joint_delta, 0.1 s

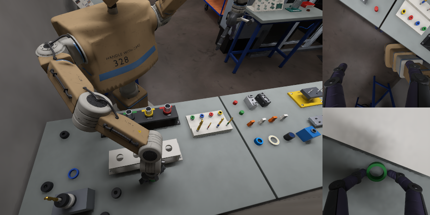R joints 90 11 -127 45 -62 24 56, 511 -270 15, 0 0 -100, 27 96 0, 45, tips 0 -29 146, 0 32 146. L joints 137 -11 107 90 84 45 -75, 367 422 333, 0 0 -100, 0 -100 0, 126, tips 0 75 146, 0 -74 147. Torso joints 547. Base. Camera 621 -352 738, -40 44 -81, 73 69 2

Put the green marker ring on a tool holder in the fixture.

R498498498498500501500497t500506500i500501500 L500500500499500500501500 B500500500
